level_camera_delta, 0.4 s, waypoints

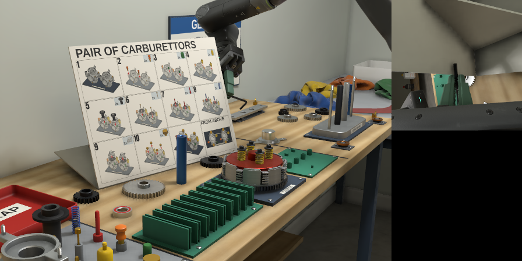R 88 252 1344, 4 65 -76, -51 67 54, 5. Base. Camera 394, 0 26 97, 100 -1 0

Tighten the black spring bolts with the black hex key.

R495495394474506481495 B500500500
